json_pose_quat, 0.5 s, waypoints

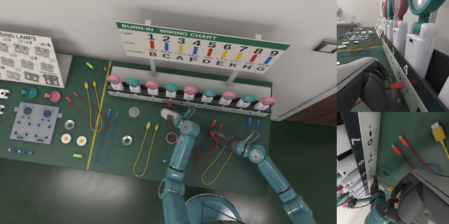R 529 159 132, 25 90 36, 10 34 -93, 1, tips 19 34 106, 18 57 108, 6 44 67. L 653 374 32, 64 4 -76, 5 -100 -1, 4, tips 16 -34 106, 18 -60 108, 6 -45 62. Base. Camera 291 333 1357, 24 3 -97, 15 -99 1
{"right": {"position": [0.529, 0.159, 0.132], "rotation": [0.816, -0.562, 0.073, -0.113], "gripper": 0.001, "thumb": [0.019, 0.034, 0.106], "index": [0.018, 0.057, 0.108], "middle": [0.006, 0.044, 0.067]}, "left": {"position": [0.653, 0.374, 0.032], "rotation": [0.012, -0.939, -0.025, -0.344], "gripper": 0.004, "thumb": [0.016, -0.034, 0.106], "index": [0.018, -0.060, 0.108], "middle": [0.006, -0.045, 0.062]}, "base": [0.000, 0.000, 0.000]}

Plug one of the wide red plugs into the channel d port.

{"right": {"position": [0.530, 0.159, 0.132], "rotation": [0.816, -0.562, 0.074, -0.112], "gripper": 0.000, "thumb": [0.019, 0.037, 0.105], "index": [0.019, 0.054, 0.106]}, "left": {"position": [0.660, 0.371, 0.033], "rotation": [0.009, -0.942, -0.044, -0.332], "gripper": 0.000, "thumb": [0.021, -0.053, 0.095], "index": [0.022, -0.040, 0.094]}}
